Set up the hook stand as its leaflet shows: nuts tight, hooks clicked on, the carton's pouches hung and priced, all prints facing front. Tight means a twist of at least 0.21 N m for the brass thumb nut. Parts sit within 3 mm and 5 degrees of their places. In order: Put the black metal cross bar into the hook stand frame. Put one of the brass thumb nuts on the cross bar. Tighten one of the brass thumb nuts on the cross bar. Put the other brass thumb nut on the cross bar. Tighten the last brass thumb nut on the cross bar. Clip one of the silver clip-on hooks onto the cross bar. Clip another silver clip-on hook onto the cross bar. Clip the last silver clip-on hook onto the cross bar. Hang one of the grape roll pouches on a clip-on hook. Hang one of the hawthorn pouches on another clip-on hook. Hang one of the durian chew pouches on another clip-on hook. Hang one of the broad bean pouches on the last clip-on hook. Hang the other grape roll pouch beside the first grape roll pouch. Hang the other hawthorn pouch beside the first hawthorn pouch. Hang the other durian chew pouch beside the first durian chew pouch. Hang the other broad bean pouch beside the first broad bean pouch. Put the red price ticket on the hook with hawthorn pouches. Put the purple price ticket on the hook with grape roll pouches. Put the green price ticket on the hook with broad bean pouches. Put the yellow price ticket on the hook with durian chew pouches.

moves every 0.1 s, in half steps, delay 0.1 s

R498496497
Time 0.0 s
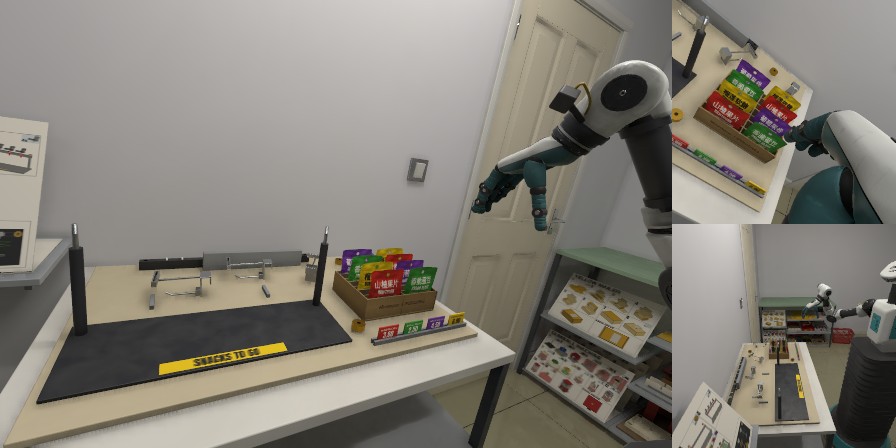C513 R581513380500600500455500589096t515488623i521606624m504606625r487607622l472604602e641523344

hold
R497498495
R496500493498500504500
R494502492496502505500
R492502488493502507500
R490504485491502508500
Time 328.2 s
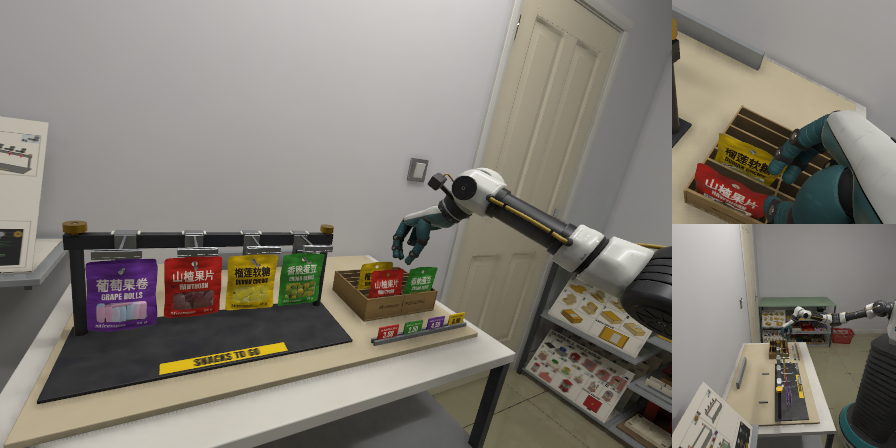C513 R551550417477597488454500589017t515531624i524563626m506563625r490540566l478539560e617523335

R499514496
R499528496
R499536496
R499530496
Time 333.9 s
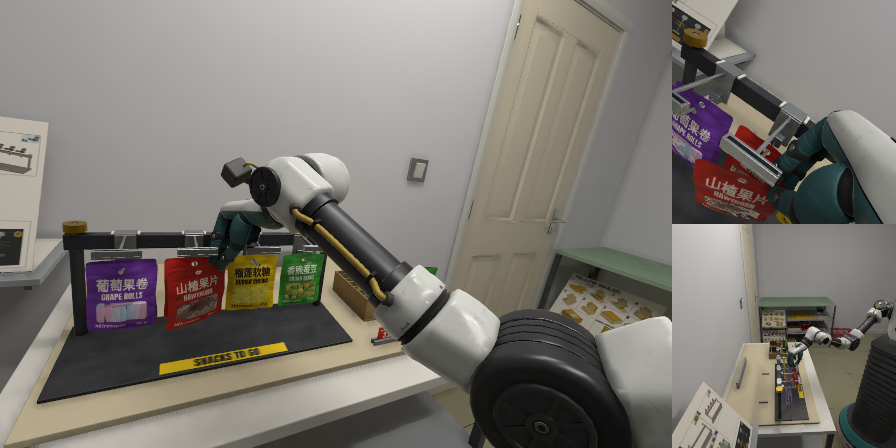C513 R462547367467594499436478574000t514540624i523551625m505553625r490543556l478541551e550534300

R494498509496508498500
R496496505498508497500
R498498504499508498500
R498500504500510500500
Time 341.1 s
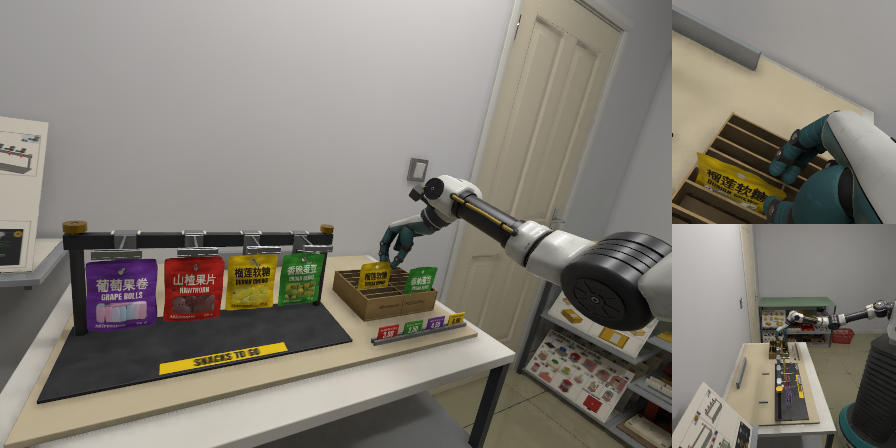C513 R546558427477597488454500589017t515530624i523563626m507563625r490540566l479539560e596521336

Rt500505500i500494500m500494500
hold
Rt500505500i500494500m500494500
Rt500504500i500494500m500494500
Rt500504500i500494500m500494500
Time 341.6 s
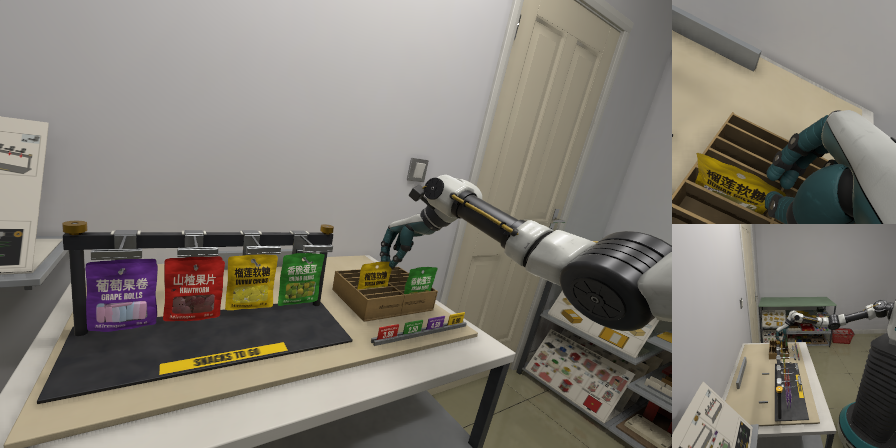C513 R546558427477597488454500589007t515535624i523557626m507557626r490540566l479539560e596521336

Rt500504500i500495499m500495499
Rt500504500
Rt501505498i500496498m499497498
Rt501512495i499494498m499495497r500500498l500500498
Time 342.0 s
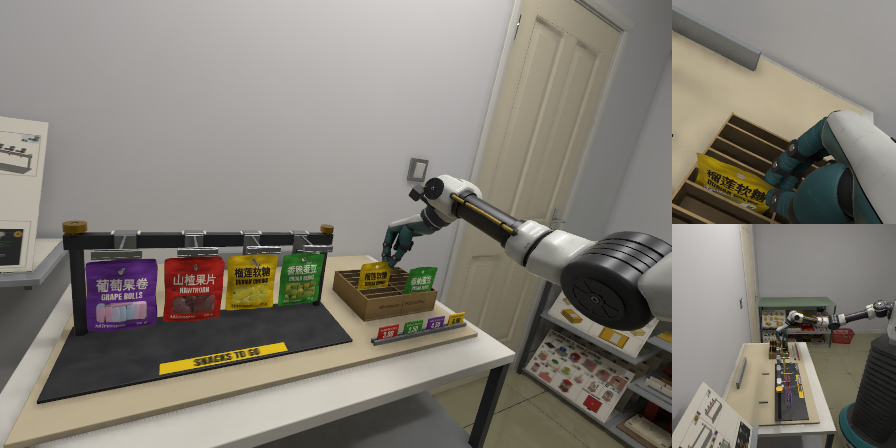C513 R546558427477597488454500589000t515537625i524552626m507552626r490540566l479539560e596521336

Rt502517493i498491497m499492496r500500497
Rr500500497l501500497
Rr500500497
R501480494r500500497l501501497
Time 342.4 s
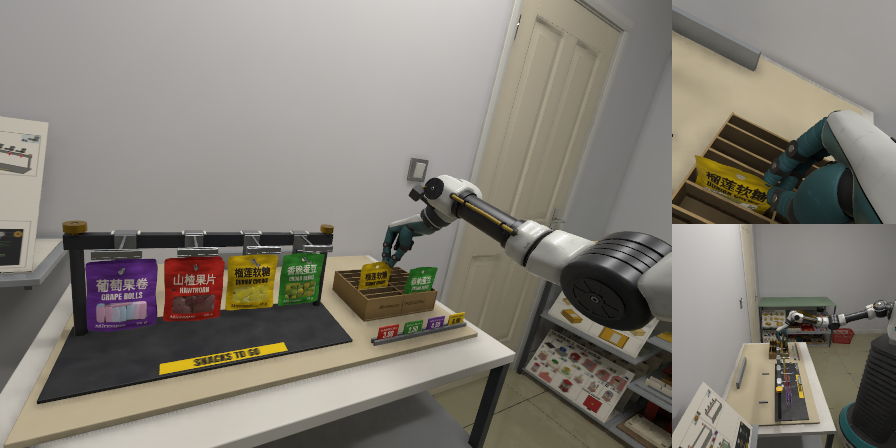C513 R546558427477597488454500589000t515539624i524551625m507551625r490540563l479539557e596521336

R501460494r500500497
R502432496
R503412493r500501497l500500498
R498420475503500501500
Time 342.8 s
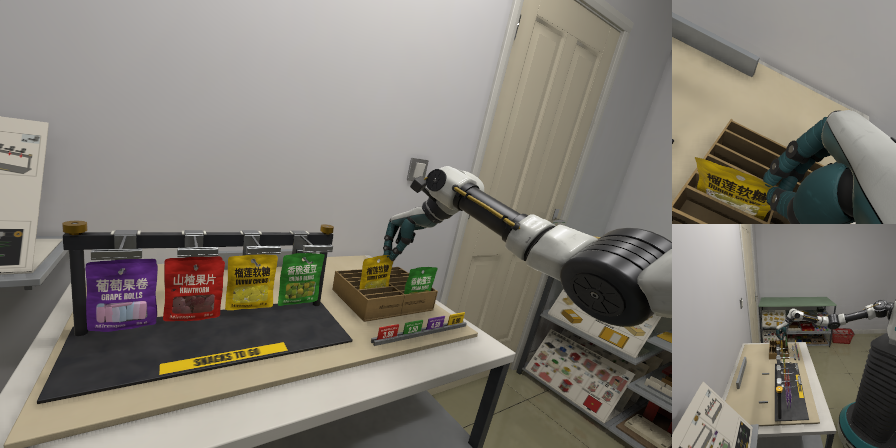C513 R546551427477597488454500589000t515539624i524550625m507551625r490540560l479540554e596520337

R492448448506498501500
R487472430507498503500r500501498l500501498
R481478414507498503500
R474484397507496503500
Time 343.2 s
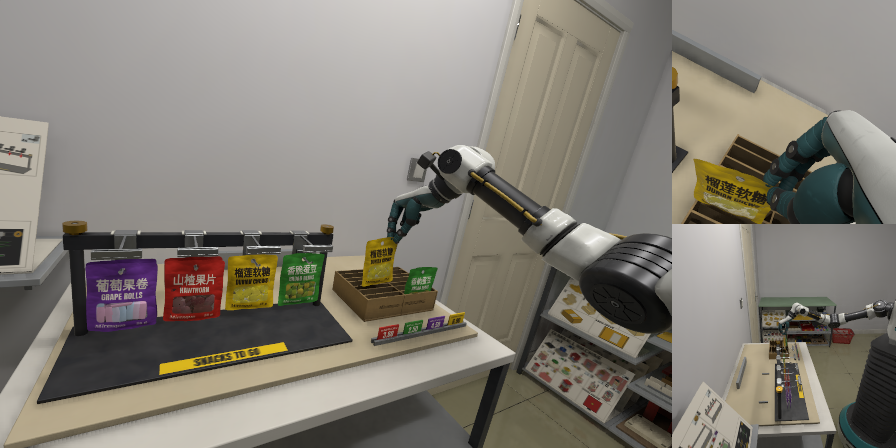C513 R544540419476597492453496588000t515539624i524550625m507551625r490541557l479540552e606522336

R467492385507496503500r499502499l500501499
R462496386505496504500
R454500389505496504500
R450502394505496504500
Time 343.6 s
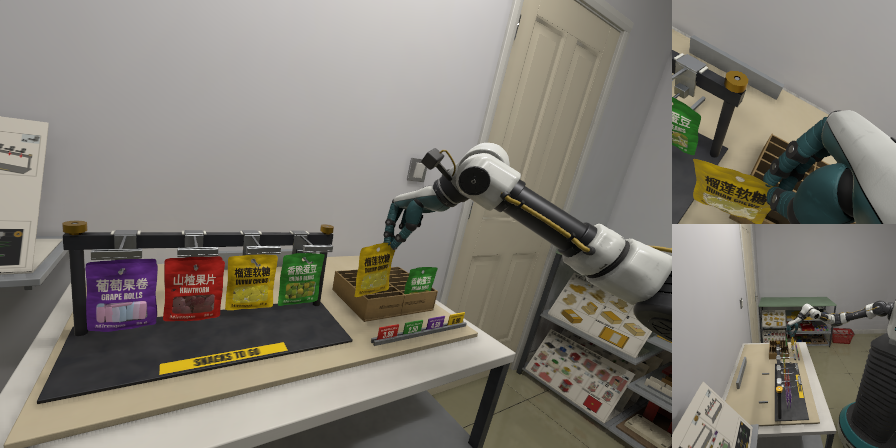C513 R538538398475597497452490587000t515539624i524550625m507551625r490543556l478542551e622525333

R442506399505498504500
R435506406506498501500
R422508415506496501500
R414508425507496503500
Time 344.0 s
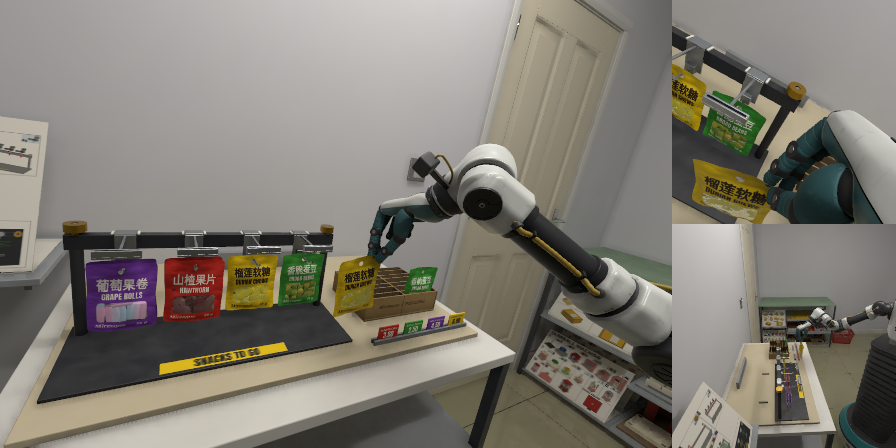C513 R529539380473596500451486586000t515539624i524550625m507551625r490543556l478542551e614539326

R404508439507498503500
R400508454507498503500
R399508479506498501500
R411510507506498501500
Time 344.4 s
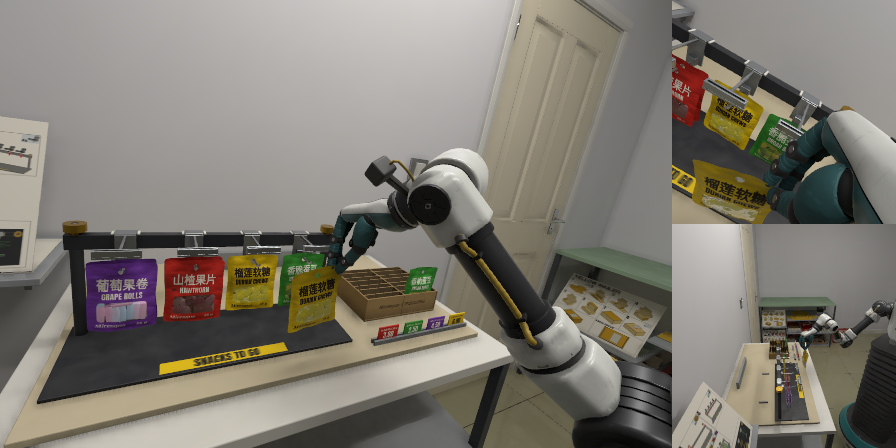C513 R508541366471596504449481584000t515539624i524550625m507551625r490543556l478542551e584552308

R431508534504496502500
R454504553504496502500
R472500555502492503500t503517493i497492496
R478500546502486503500
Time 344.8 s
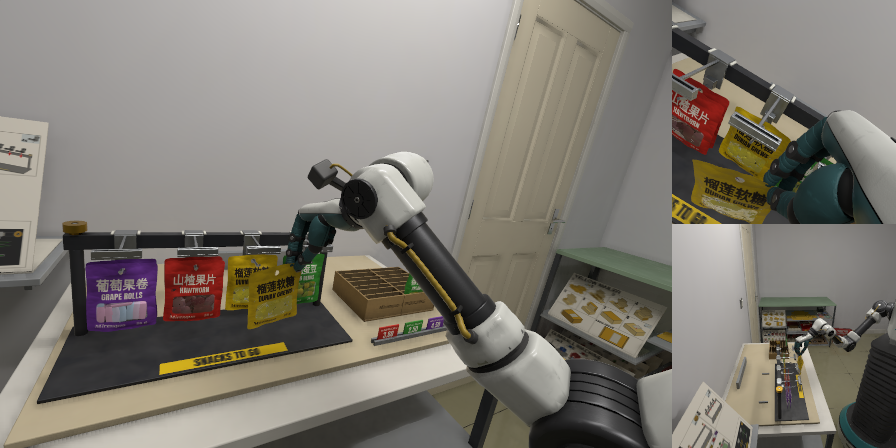C513 R493544371470595506447479582000t515539624i524550625m507551625r490543556l478542551e570548305

R483502533501482504500
R486502519501480504500
R486504507498484504500
R483506499498490504500
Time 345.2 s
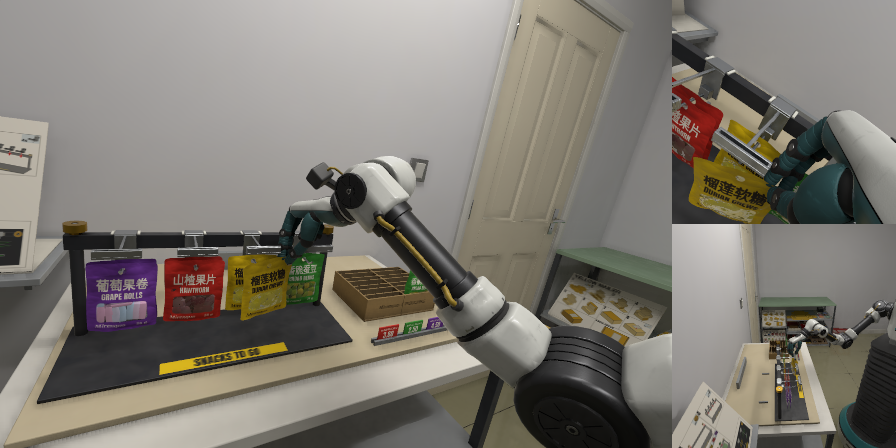C513 R488545379468595503438477575000t515539624i524551625m507551625r490543556l478542551e570543310

R486504497498496504500
hold
hold
hold
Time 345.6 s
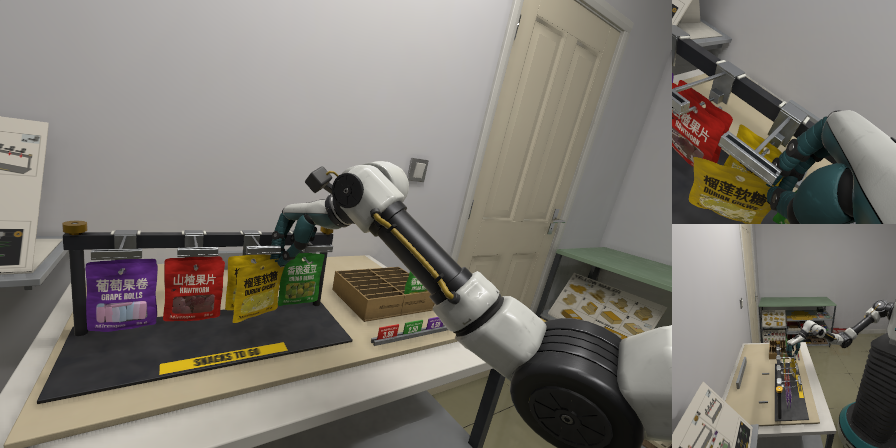C513 R485546379466594499435477573000t515539624i524551625m507551625r490543556l478542551e569542311

hold
R498498501500502500500
R494498506499504498500
R492498510497506499500
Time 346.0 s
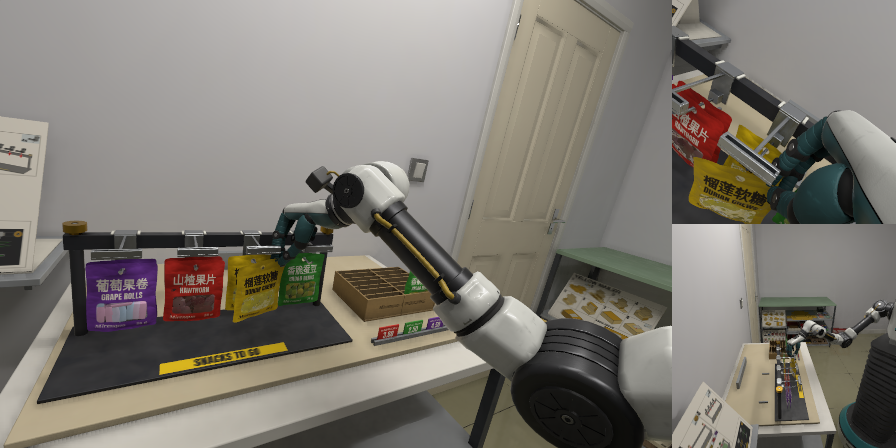C513 R485546379466594500436477573000t515539624i524551625m507551625r490543556l478542551e569542311

R494498509496508498500
R496498505498508497500
R498496504499508498500
R499500503499508498500
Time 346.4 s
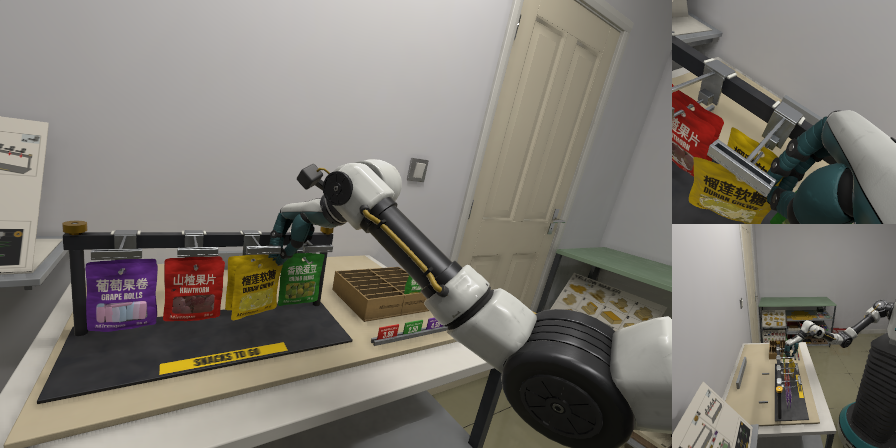C513 R484547382468595499439480577000t515539624i524551625m507551625r490543556l478542551e566539311

R499502506500510500500
R496502505502512499500
R496502505502514499500
R497498502502516496500
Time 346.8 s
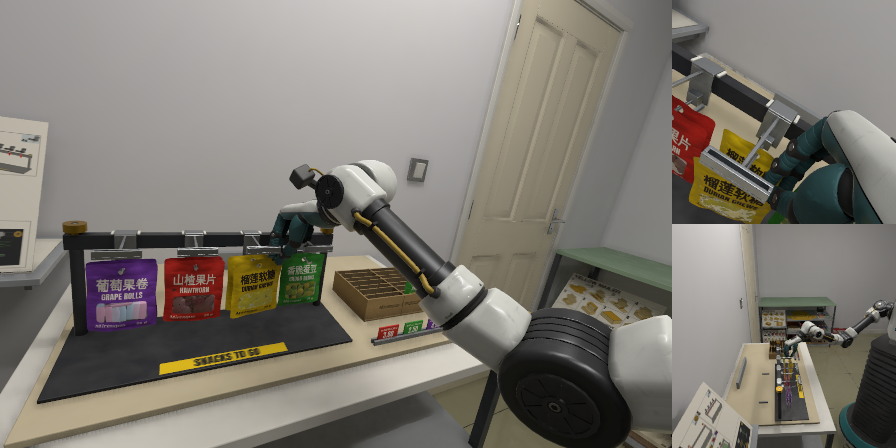C513 R483548383468595501444481581000t515539624i524551625m507551625r490543556l478542551e564539310

R497496502503518491500
R496492501506522487500
R494492502507522486500
R493492504507518486500
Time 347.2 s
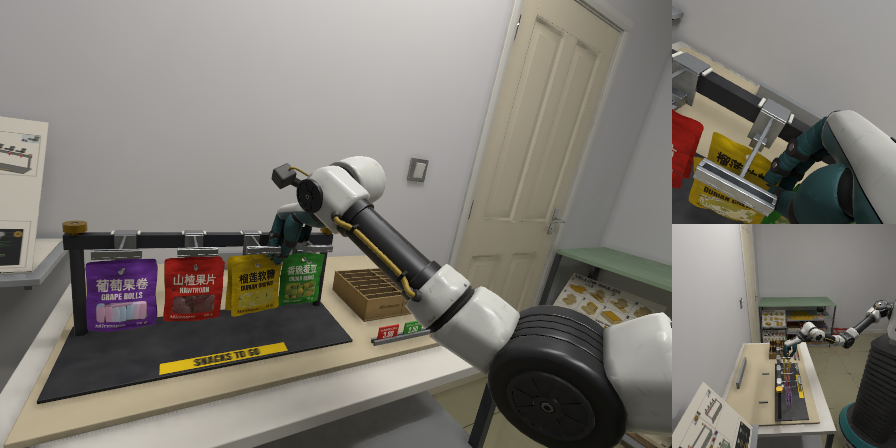C513 R483548385474596506454482587000t515539624i524551625m507551625r490543556l478542551e559537308

R493492507506510487500
R495492503502504492500
hold
R502496496
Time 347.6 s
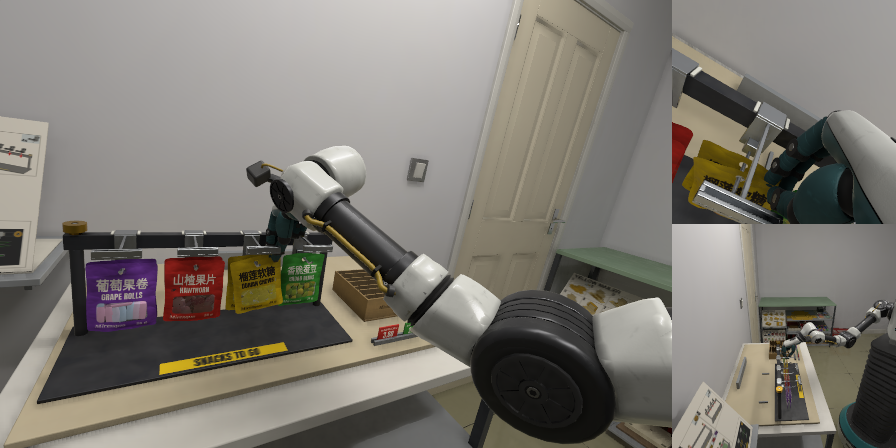C513 R481547386483598512460482590000t515539624i524551625m507552625r490543556l478542551e553533306

hold
hold
R501494497t501508497i499496498m499496498
R501492497t500499500i500499500m500499500
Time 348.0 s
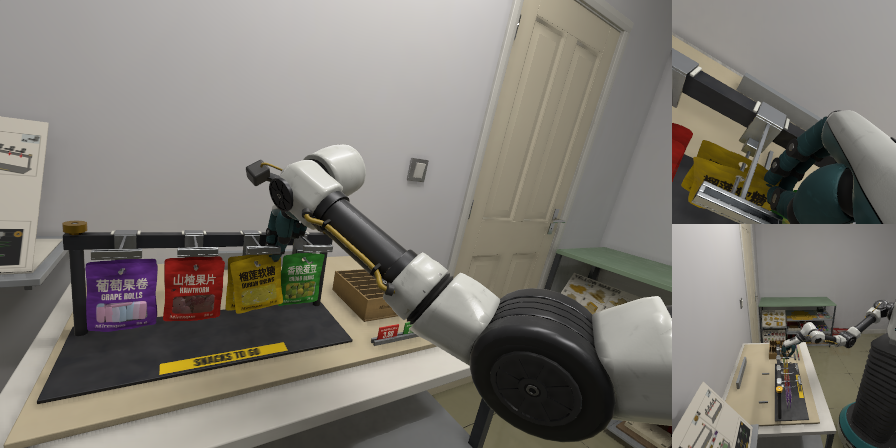C513 R482547386483598511460483590000t515539624i524551625m507552625r490543556l478542551e553532306

Rt500498500i500502500m500502500
R502494496t500498500i500503500m500503500
hold
hold
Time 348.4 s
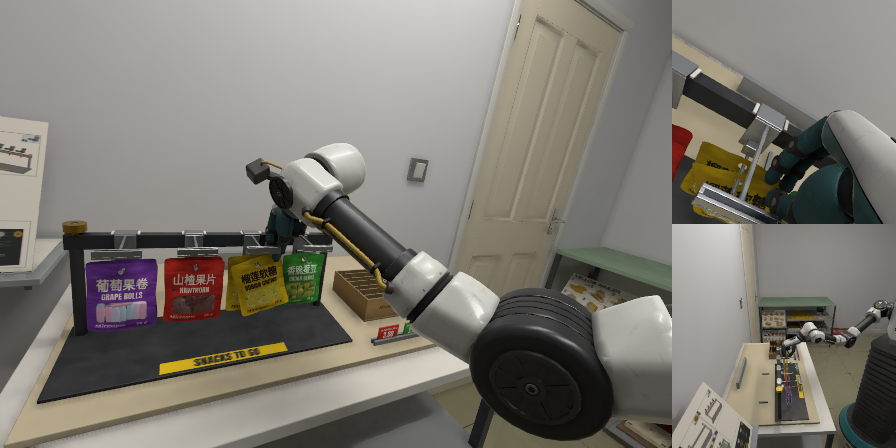C513 R481547386483598511460483590002t515536624i524553625m506554625r490543556l478542551e553532306

Rt500501500i500503500m500503500r500499504l500499503
hold
Rr500498507l501498506
Rl500499503
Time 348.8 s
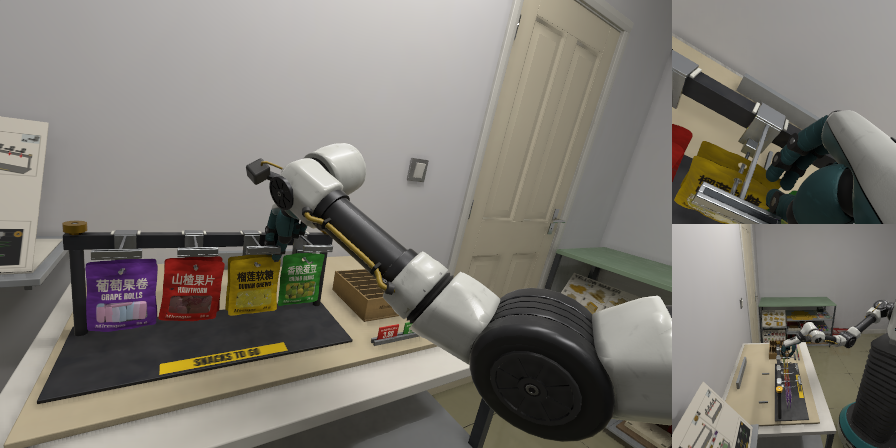C513 R482547386483598511460483590005t515537624i524556625m506557625r490542559l478541553e553532306

Rr500501503l500500503
Rt500499500r500500502l500500502
Rr500500502
Rr500499502
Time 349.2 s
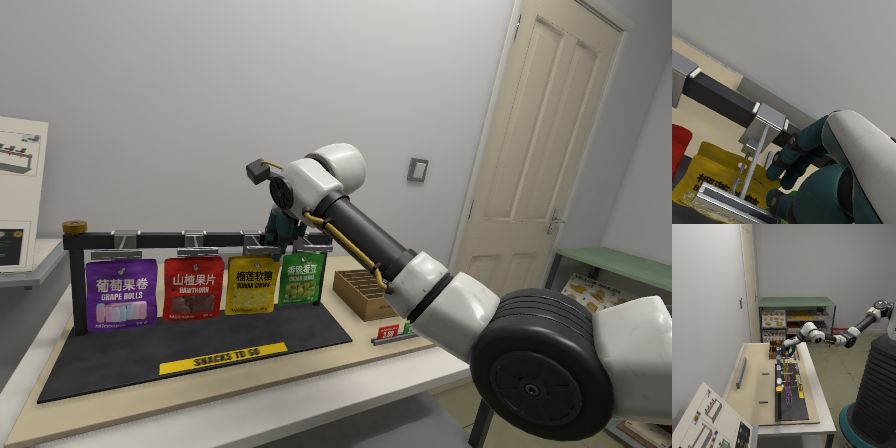C513 R482547386483598511460483590005t515537624i524557625m506557625r490541564l478540558e553532306

Rl501500501
R501488497
R503474498r500500501
R506454498l500499501
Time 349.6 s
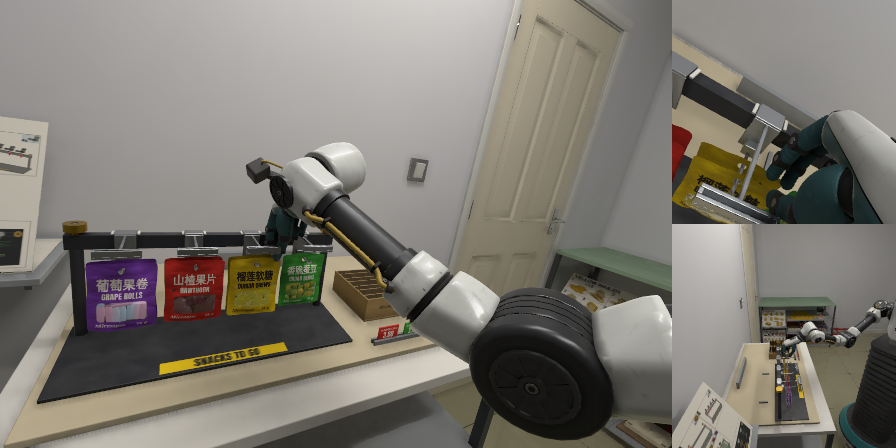C513 R482546386483598511460483590006t515536624i524557625m506557625r490540566l479540559e553532306

R513438498t500498500i500502500m500502500
R534438508499500498500t500494500i500507500m500506500
R562454524495498496500
R585474537492498496500
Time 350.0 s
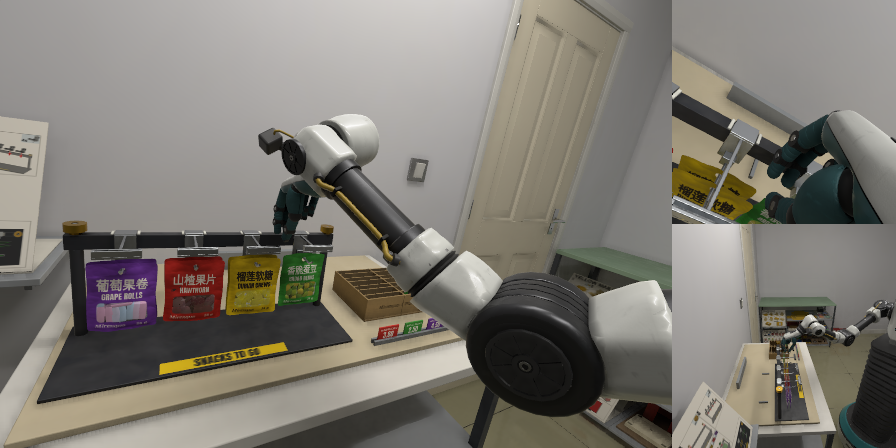C513 R485536387483598511460483590010t515534624i524559625m506559625r490540566l478539560e553529309

R597490544491498497500
R600498546490498499500
R600502546490498499500
R600504546493498500500
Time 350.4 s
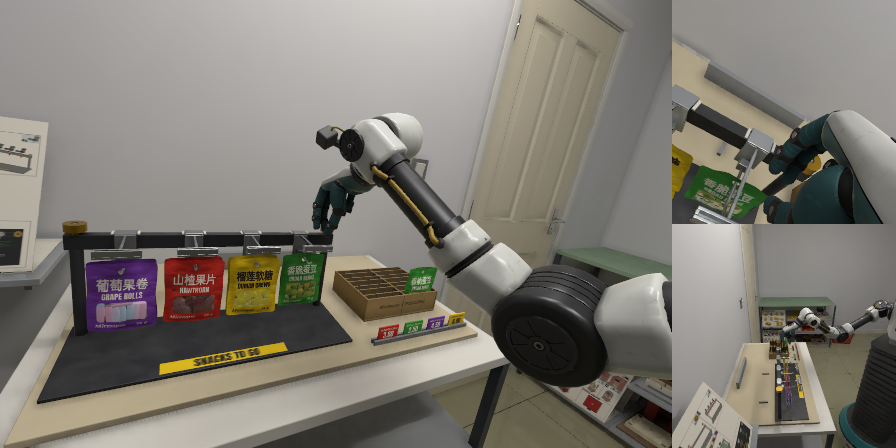C513 R506534397485599504458490590018t515530624i524564625m506563625r490540566l478539560e565530319

R599506544493498500500
R599508544493500500500
R599510544494500502500
R598512543495500503500
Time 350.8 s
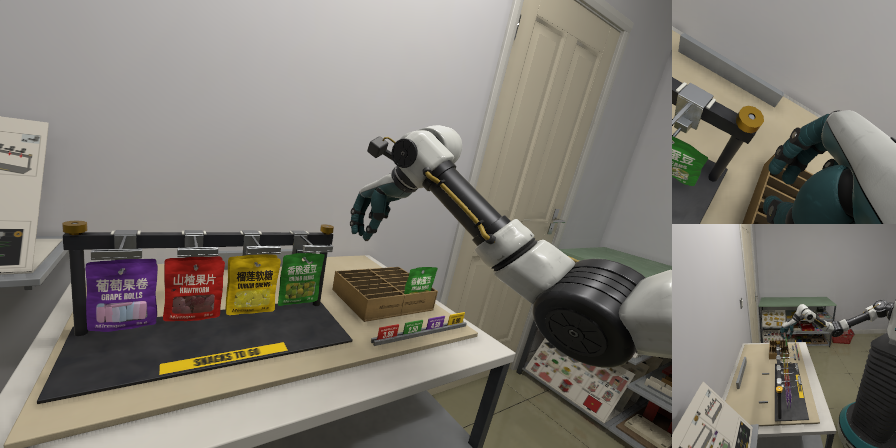C513 R526536407485599499457495590018t515530624i524564625m506563625r490540566l478539560e584530329

R601514543495498503500
R601516543493498504500
R600518541493498504500
R598520543493500504500
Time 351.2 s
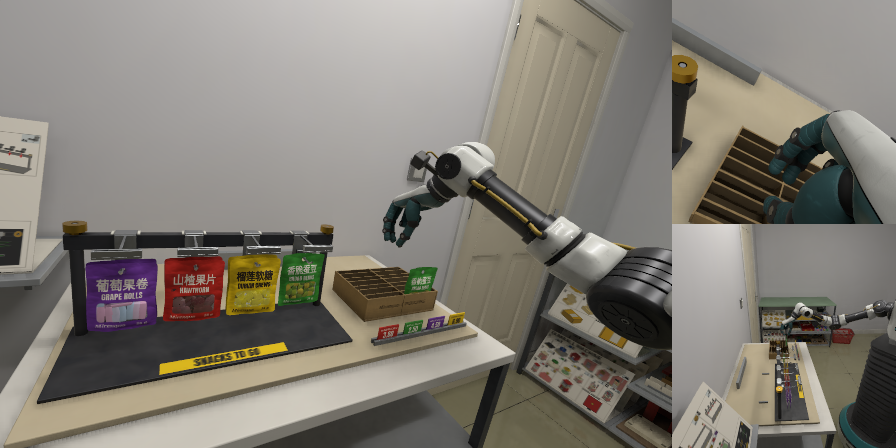C513 R546540416483598494456498590018t515530624i524564625m506563625r490540566l478539560e606525335

R597522541496498505500
R593526539496498505500
R588528535496498505500
R572526529496498505500
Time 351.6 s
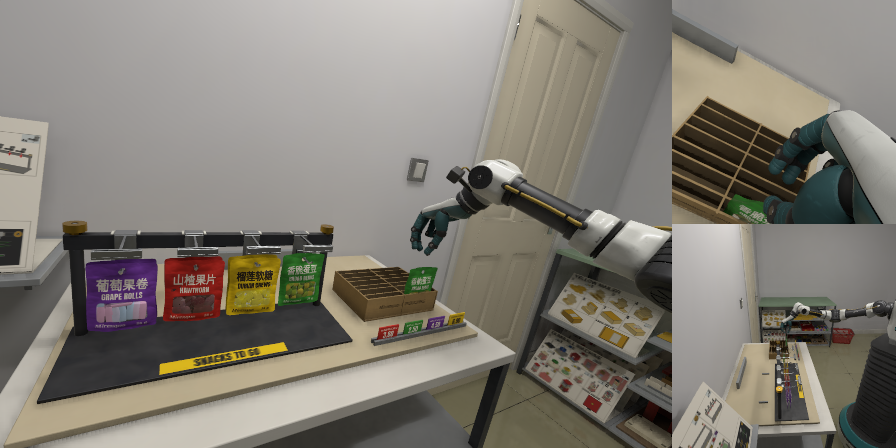C513 R565546425480597490455499589018t515530624i524564625m506563625r490540566l478539560e622517337

R552518520498498504500
R528510510499498503500
hold
R501498494500500500500
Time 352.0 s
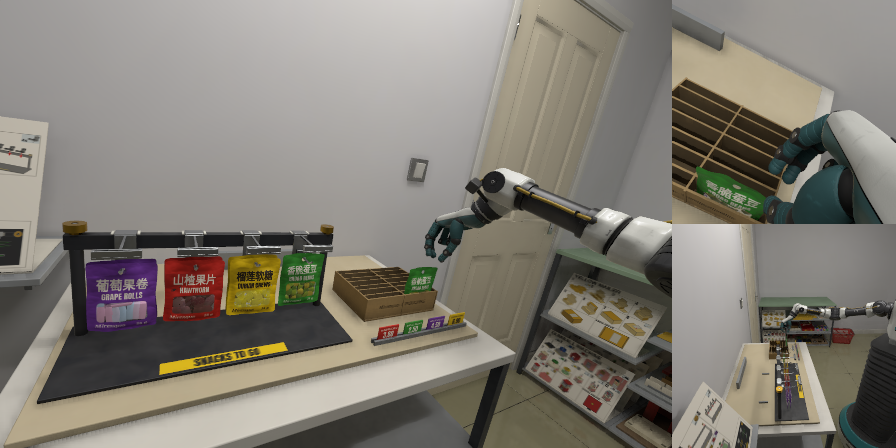C513 R575550429477597488454500589018t515530624i524564625m506563625r490540566l478539560e625514338

hold
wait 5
R501512494
R501526494
R501534494
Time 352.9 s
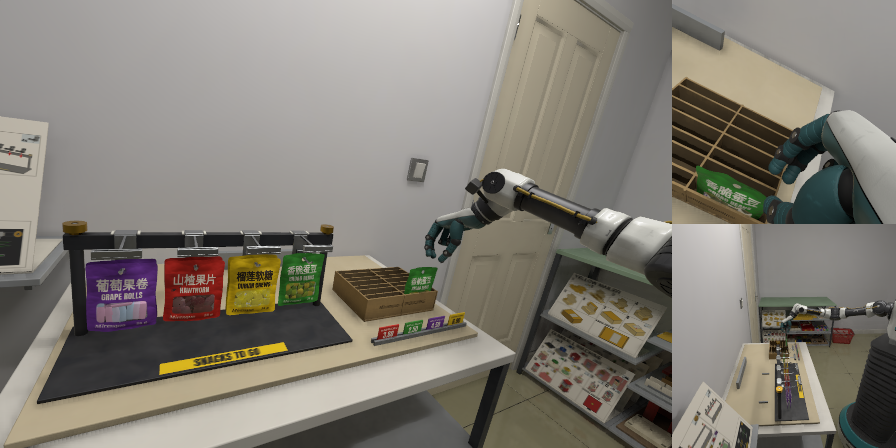C513 R574550429477597488454500589018t515530624i524564625m506563625r490540566l478539560e625514337

R499530496
R501518494
hold
hold
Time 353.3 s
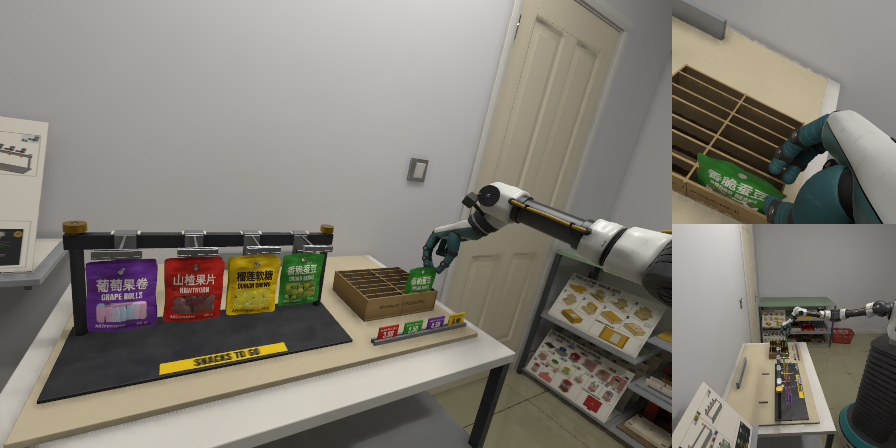C513 R574558429477597488454500589018t515530624i524564625m506563625r490540566l478539560e624516337

Rt500504500i500496500m500495500
hold
Ri500495500m500495500
Rt500503501i500495500m500495500
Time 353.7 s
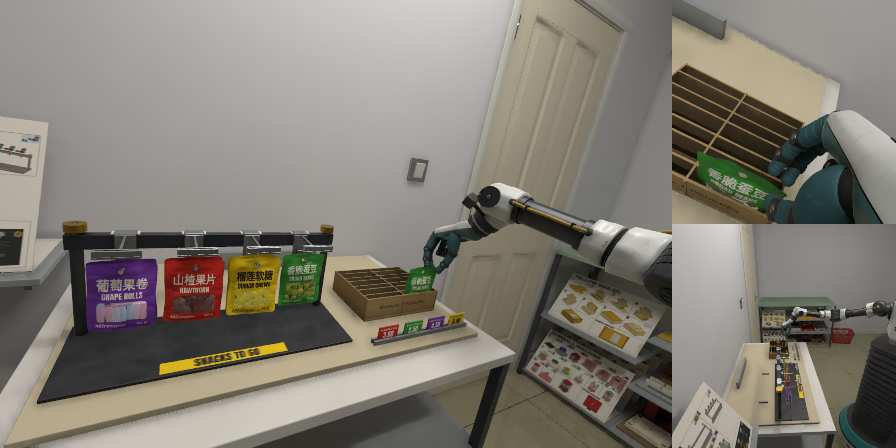C513 R575558429477597488454500589012t515533624i524561625m506559625r490540566l478539560e624516337

Ri500495500m500495500
Rt500504500i499495500m500495500
Rt500506500i499495500m500495500
Rt500506500i500495500
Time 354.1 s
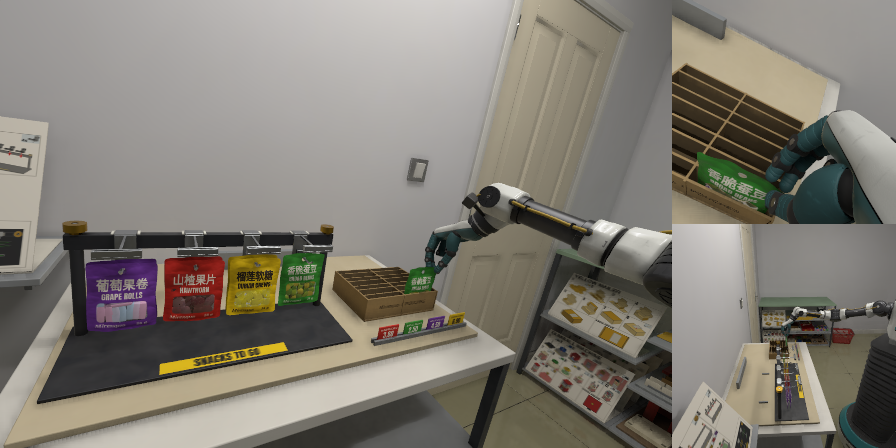C513 R575558429477597488454500589003t515536625i524555625m506553626r490540566l478539560e624516337

Rt500503499i500499500m500498499
R499496496t501509496i499497498m499495497r500500498l501501499
Rt502515493i498494496m499492495r500500497l501500497
Rt502517493i498493496m499492495l501500497
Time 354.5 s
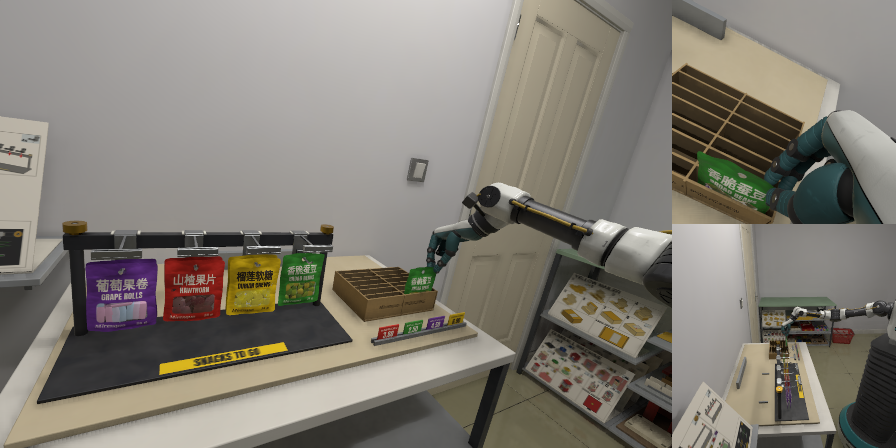C513 R575558429477597488454500589000t515538625i524552626m506552626r490541566l479539559e624516337

Ri498492497r500500497l501500497
Rr500500497
R501486494r500500497l500500498
R501466494r500500497l500500498
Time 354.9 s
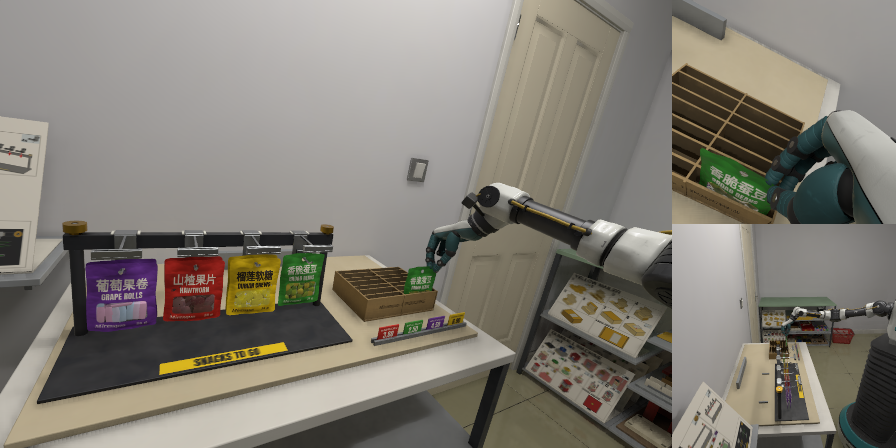C513 R574558429477597488454500589000t515540624i523552625m506551625r490540562l479539556e624516337

R501440494
R499414496r500501497l500501498
R484416480500496500500
R455438451498488501500
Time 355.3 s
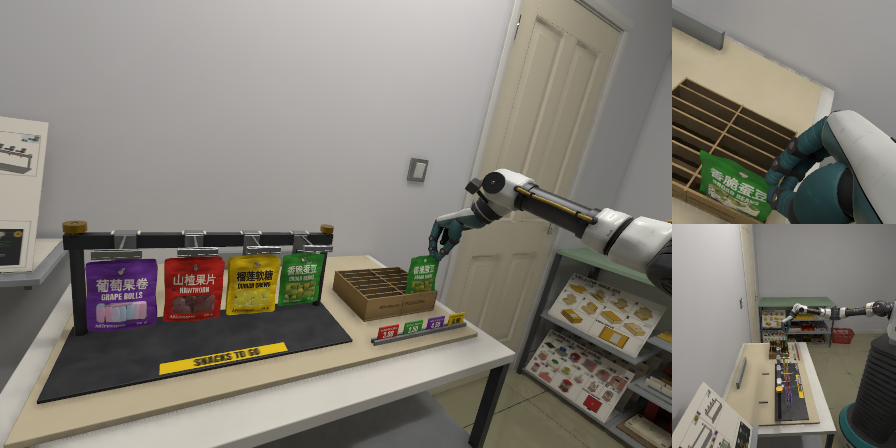C513 R574548429477597488454500589000t515540624i523552625m506551625r490540559l479540553e625513338

R432466427499484503500r500501498l500501499
R424480419501486502500
R422488415504488502500
R419494412505492504500t501516494r499501499l500501499
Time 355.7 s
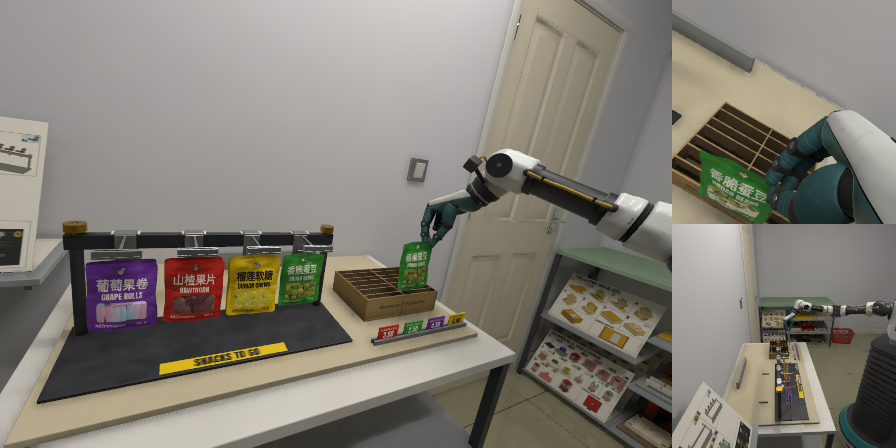C513 R563539417478597487446499584000t515540624i523552625m506551625r490542557l478541552e631509337

R421498414505494504500
R420502416505496504500
R418504417506498506500
R417506419509500506500
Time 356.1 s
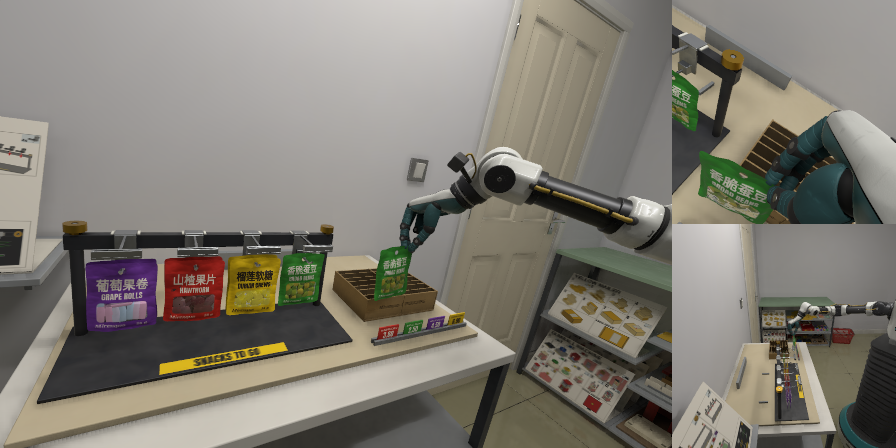C513 R546539400477597490443495582000t515540624i523552625m506551625r490542556l478542551e634511336

R417506419511504505500
R416508417513506506500
R418508432513508506500
R421512454513508506500
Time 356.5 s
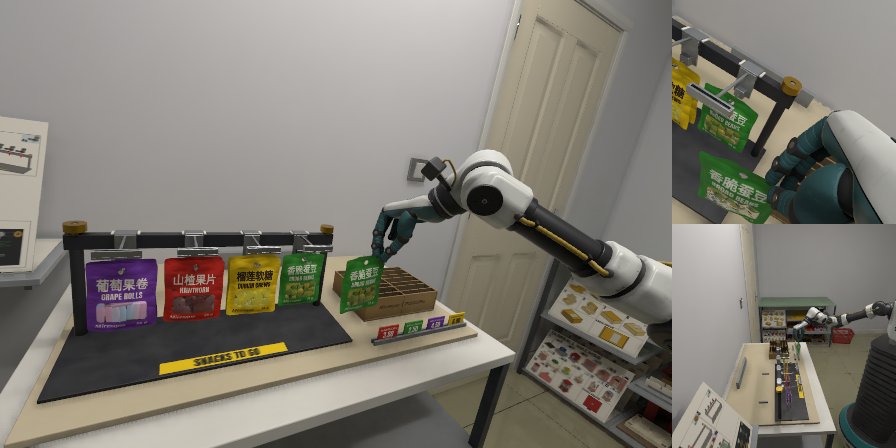C513 R530541385473596497445487582000t515540624i523552625m506551625r490542556l478542551e620532329

R433512490512506504500
R451508528508500502500
R466504549504494502500
R476500550502488503500
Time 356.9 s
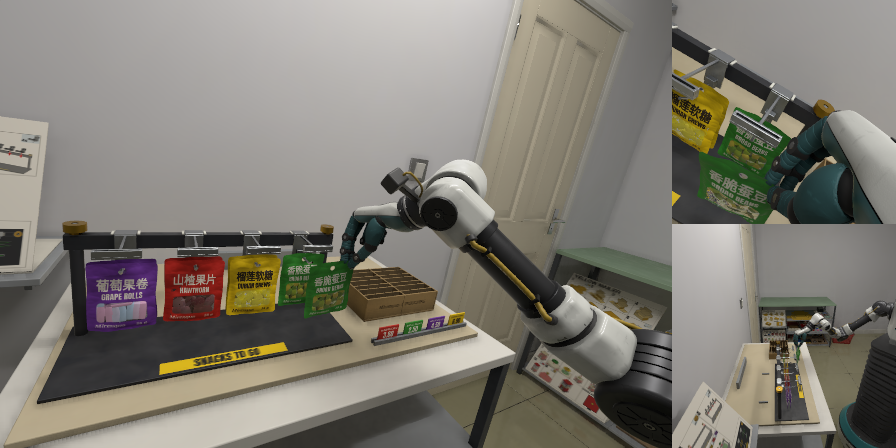C513 R516544382470595506448479583000t515540624i523552625m506551625r490542556l478542551e599546319

R481502537501482502500
R486500522501480502500
R485504510499482503500
R481506501499488506500
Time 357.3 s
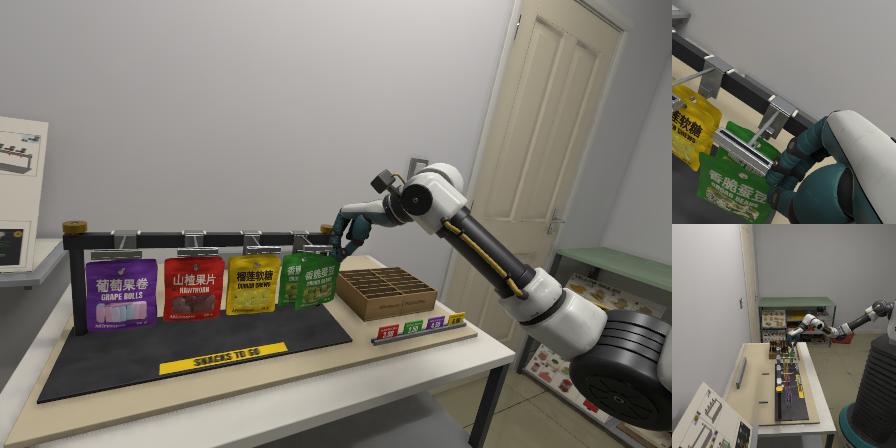C513 R511545390469595502439478577000t515540624i523552625m506551625r490542556l478542551e594542322

R483506497498494504500
hold
R498496497
hold
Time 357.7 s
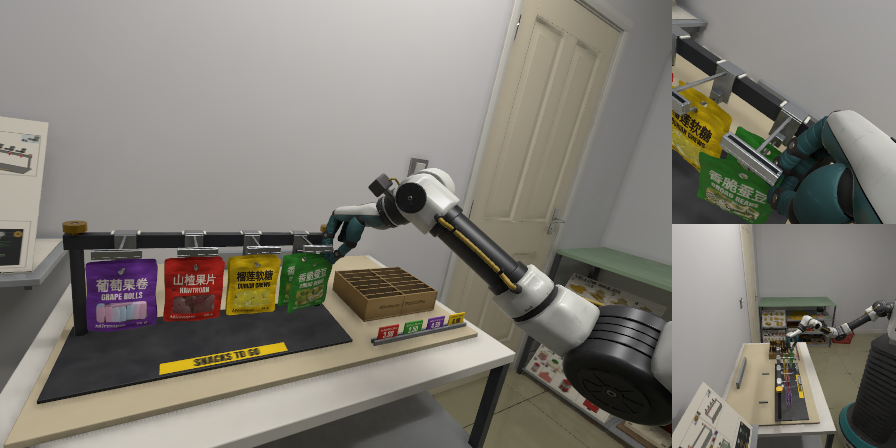C513 R508546390467594499436478573000t515540624i523552625m506551625r490542556l478542551e592541323

hold
hold
hold
R502496499
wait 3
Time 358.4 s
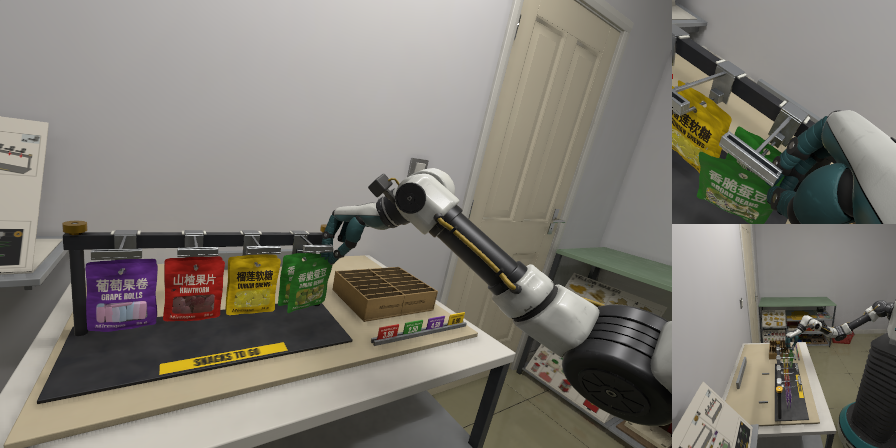C513 R508546391467594499436478573000t515540624i523552625m506551625r490542556l478542551e592541323

R500494500498502501500
R498494504497504499500
R496496505497506499500
R495498503497508499500m500493497r500501500
R497498502499508498500
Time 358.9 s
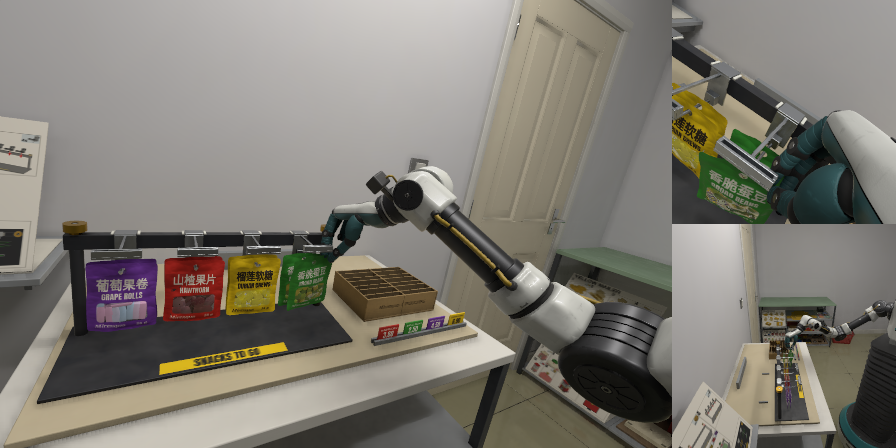C513 R507546392467594499437479575000t515540624i523552625m506551625r490542556l478542551e590540323

R497498502499508498500
R498500504499508498500
R496502505499510498500
R496502505502512499500
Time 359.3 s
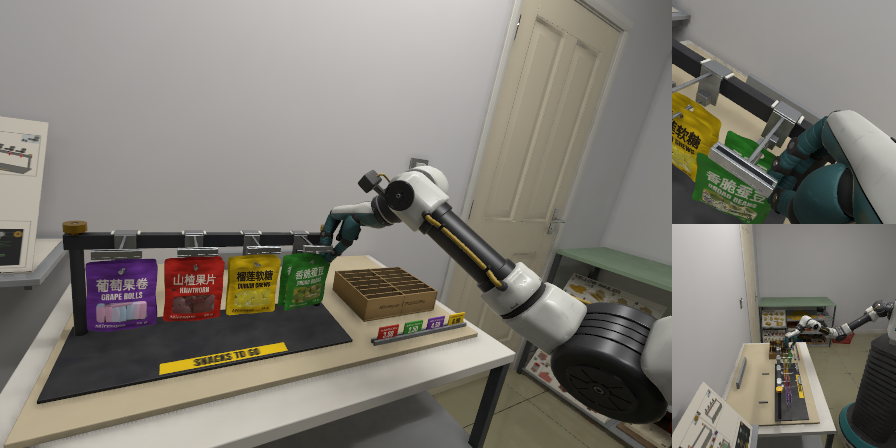C513 R506547393468595499442481579000t515540624i523552625m507552625r490543556l478542551e587540322

R494502506502514496500
R492496510505512489500
R488492511508512483500
R489490509509510482500
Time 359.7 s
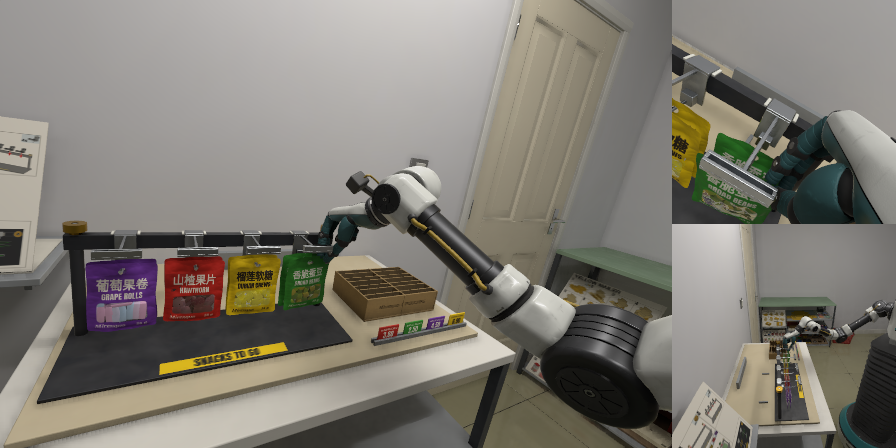C513 R506548395470595502448481583000t515540624i523552625m507552625r490543556l478542551e582540320

R492492506507508486500
R497492502504504492500
hold
hold
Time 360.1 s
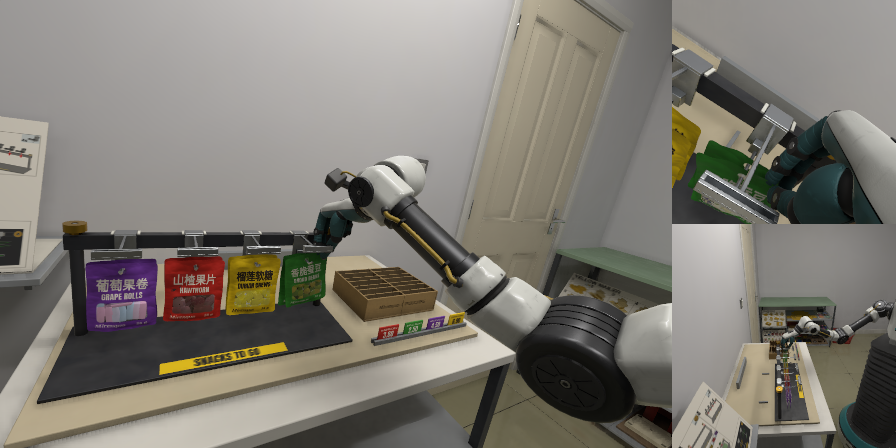C513 R504547397481598509451483585000t515540624i523552625m507552625r490543556l478542551e574538318

hold
R501496497
Rt500508497i499496498m499496498
R501494497t500499500i500499500m500499500
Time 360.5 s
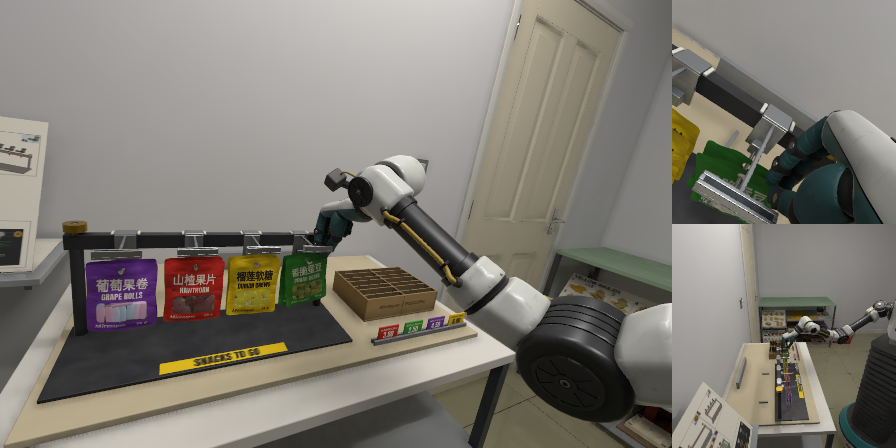C513 R504547398481598509451482585000t515540624i523552625m507552625r490543556l478542551e574538318

R502492496t500498500i500502500m500502500
R502492496t500498500i500503500m500503500
hold
hold
